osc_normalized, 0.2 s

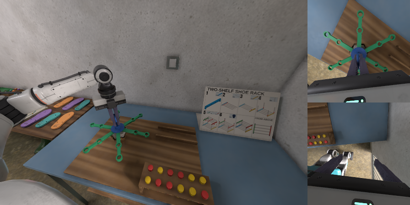R 310 -320 320, 0 0 -100, 0 -100 0, 128. L 414 390 168, 0 0 -100, 82 -58 0, 7. Base. Camera 150 40 553, 75 37 -55, 44 -90 0

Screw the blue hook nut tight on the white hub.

[0.000, 0.000, 0.000, 0.000, 0.000, 0.000, -1.00, 0.002, 0.001, 0.000, -0.006, -0.009, -0.713, 1.00, 0.000, 0.000, 0.000]
